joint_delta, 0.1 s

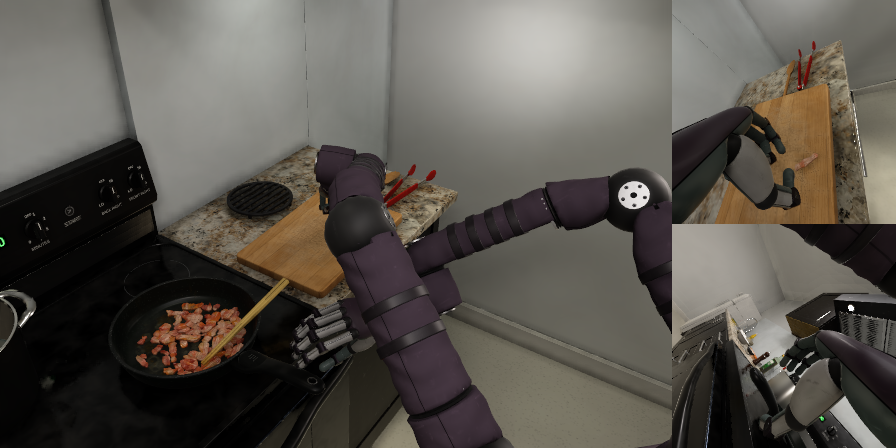R joints -23 54 25 95 81 47 -157, 344 371 1013, -4 82 -57, -48 49 73, 75, tips 15 -3 140, 21 87 141, 4 87 141, -12 88 136, -27 90 121. L joints 8 40 17 76 -39 34 10, 774 243 984, 0 0 -100, -98 20 0, 11, tips 16 -22 122, 16 -61 123, 7 -35 80, -9 -32 70, -22 -32 63. Torso joints 490. Camera -371 450 1749, 83 -14 -54, -17 -99 -1

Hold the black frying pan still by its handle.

R480542498462504490491492t500504500i500495500m500495500r500495500l500495500 L497502497502498497504501t500500500i500500500m500500500r500500500l500500500
